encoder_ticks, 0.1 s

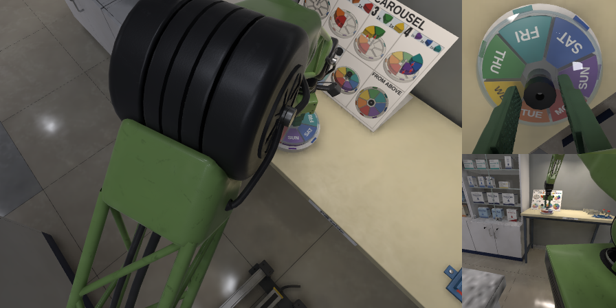R joints -4 47 88 0 45 52, 954 58 864, 0 0 -100, -74 -67 0, 42. Torso joints 580. Base. Camera 469 -68 1596, 36 26 -90, 53 -84 -3
2005,2582,3048,2047,2559,2637,42,580,0,0,2048

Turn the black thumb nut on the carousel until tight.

2006,2581,3050,2049,2559,2402,42,580,0,0,2048
